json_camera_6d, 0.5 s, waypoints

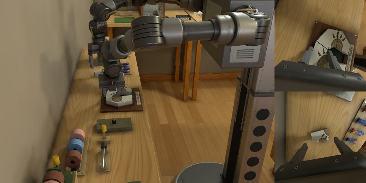R -200 -148 1635, 0 90 44, 83 -24 50, 89. L -118 8 1385, -7 58 81, 99 -6 13, 49. Camera 646, 0 -90 -43
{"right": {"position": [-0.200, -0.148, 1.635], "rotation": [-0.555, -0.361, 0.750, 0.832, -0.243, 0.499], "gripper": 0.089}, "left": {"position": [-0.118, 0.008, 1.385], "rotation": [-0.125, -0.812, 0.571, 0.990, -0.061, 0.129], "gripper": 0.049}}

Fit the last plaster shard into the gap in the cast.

{"right": {"position": [-0.200, -0.147, 1.635], "rotation": [-0.555, -0.361, 0.750, 0.832, -0.243, 0.499], "gripper": 0.089}, "left": {"position": [-0.118, -0.002, 1.380], "rotation": [-0.124, -0.812, 0.571, 0.990, -0.061, 0.129], "gripper": 0.098}}
